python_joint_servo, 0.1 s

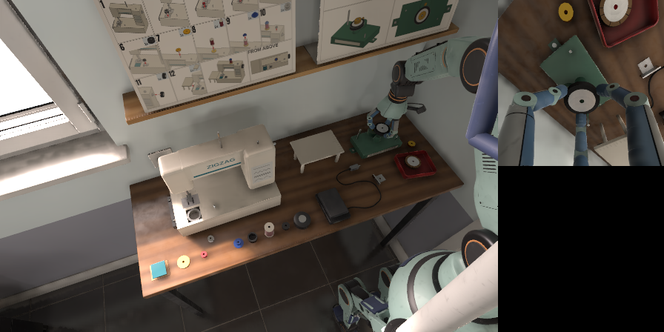R joints 14 39 92 3 42 -131, 510 -134 862, 0 0 -100, -42 91 1, 50, tips 0 -32 146, 30 18 147, -29 17 147. Torso joints 271. Base. Camera -41 505 1740, 53 -11 -84, -30 -95 -6
arm.servo_j([0.249, 0.673, 1.606, 0.056, 0.731, -2.289])
arm.gripper.move(0.050)
arm.move_thumb(0.000, -0.032, 0.146)
arm.move_index(0.030, 0.018, 0.147)
arm.move_middle(-0.029, 0.017, 0.147)
torso.move(0.271)
base.move(0.000, 0.000, 0.000)

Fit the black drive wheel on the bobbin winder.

arm.servo_j([0.246, 0.674, 1.609, 0.049, 0.723, -2.282])
arm.gripper.move(0.035)
arm.move_thumb(0.000, -0.023, 0.144)
arm.move_index(0.017, 0.011, 0.143)
arm.move_middle(-0.016, 0.010, 0.143)
